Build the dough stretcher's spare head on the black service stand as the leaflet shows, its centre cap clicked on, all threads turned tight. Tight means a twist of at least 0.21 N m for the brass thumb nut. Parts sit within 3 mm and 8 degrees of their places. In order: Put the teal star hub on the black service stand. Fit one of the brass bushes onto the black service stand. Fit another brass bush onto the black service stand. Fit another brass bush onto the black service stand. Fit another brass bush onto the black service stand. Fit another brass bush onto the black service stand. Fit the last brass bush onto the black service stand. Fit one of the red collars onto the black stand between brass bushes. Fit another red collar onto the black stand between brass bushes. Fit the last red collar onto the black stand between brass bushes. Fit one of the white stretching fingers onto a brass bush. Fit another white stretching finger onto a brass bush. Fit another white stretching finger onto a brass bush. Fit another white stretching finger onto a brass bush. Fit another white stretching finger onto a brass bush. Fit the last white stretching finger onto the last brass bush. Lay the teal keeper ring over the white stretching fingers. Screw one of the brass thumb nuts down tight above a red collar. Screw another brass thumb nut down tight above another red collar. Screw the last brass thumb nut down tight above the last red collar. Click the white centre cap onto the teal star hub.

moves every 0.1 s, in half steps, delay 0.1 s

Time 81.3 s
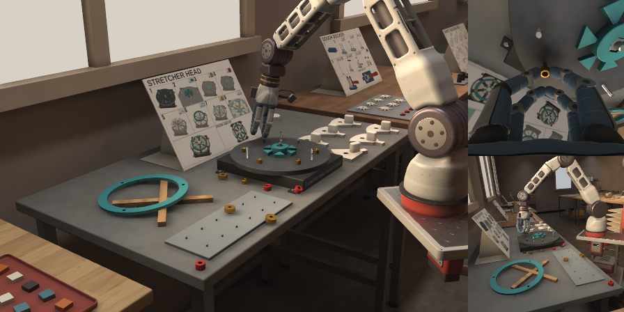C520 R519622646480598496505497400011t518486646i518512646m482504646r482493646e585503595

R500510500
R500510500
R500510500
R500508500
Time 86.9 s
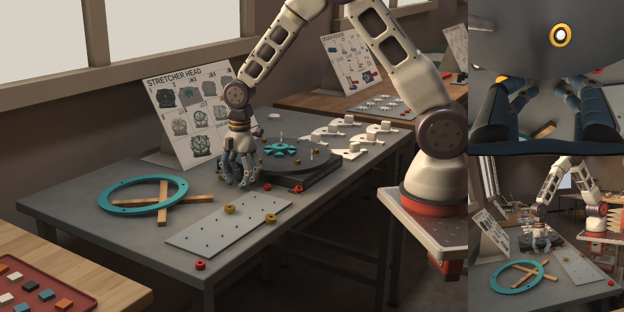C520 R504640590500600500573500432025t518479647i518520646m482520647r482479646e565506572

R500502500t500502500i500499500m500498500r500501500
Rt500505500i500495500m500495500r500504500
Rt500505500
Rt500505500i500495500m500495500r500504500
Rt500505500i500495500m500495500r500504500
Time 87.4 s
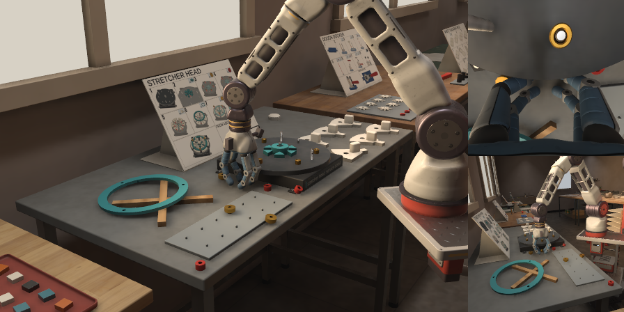C520 R504640590500600500573500432016t518484647i518516646m482516647r482483646e565506572

Rt500505500i500495500m500495500r500504500
Rt500500499i500501500m500495500r500504500
R500500500t500499499i500500499m500495500r500504500
Rm500495500r500504500
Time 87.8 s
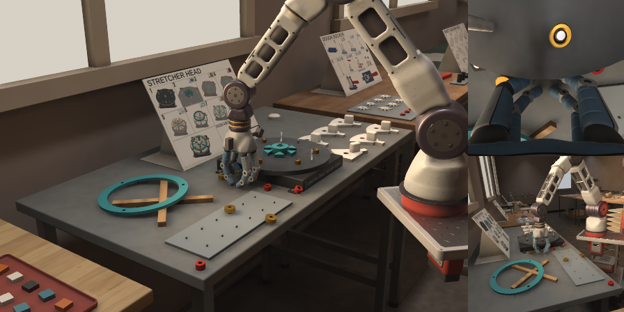C520 R504640590500600500573500432013t518486647i518515647m482511647r482487646e565506572

Rm500495500r500504500
Rm500496500r500504500
Rr500504500
Rr500505500
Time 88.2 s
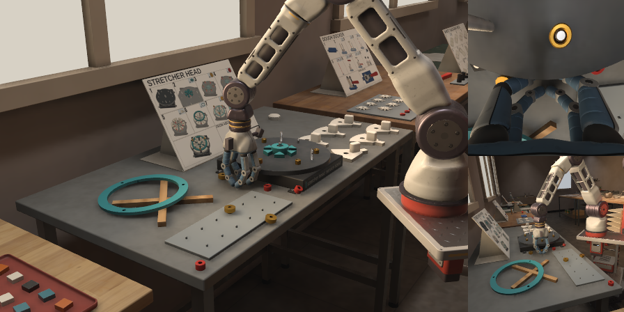C520 R504640590500600500573500432015t518485646i518516646m482506647r482492647e565506572

Rt500503499i500496499m500495498r500504498
Rt500506498i500491497m500490495r500508496
Rt500504499i500494498m500492496r500506497
Rt500504499i500494498m500492497
R499496499m500492497
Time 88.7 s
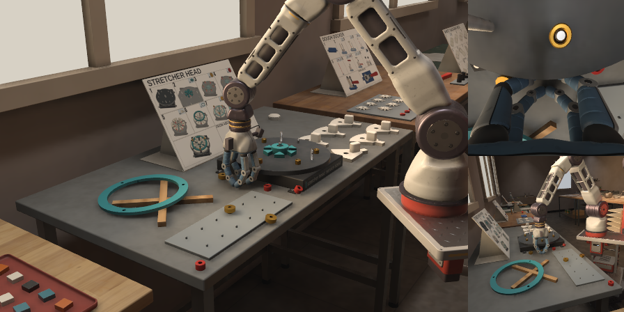C520 R504640590500600500573500432012t518486646i518514646m482505647r482493646e565506572

R499490499t500505498i500494498r500507497
R499482499i500493498m500491496
R497476497r500508497
R499476499500498500500t500505498i500492497
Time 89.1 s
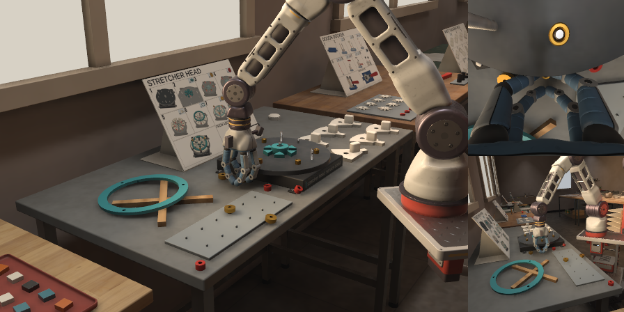C520 R503638589500600500573500432012t518487646i518514646m482504647r482493646e566506571

R501480499r500509496
R500488500m500490495
R500494500t500506498i500492497
Ri500491497
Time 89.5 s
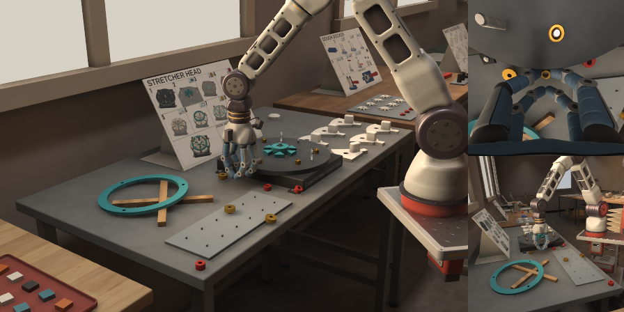C520 R503633589500600500574500433011t518487646i518514646m482504647r482493646e569504570

Rm500489495r500510496
R500498500
R500482500500502500500t500507497i500490496r500510495
R501464501500506500500r500511495
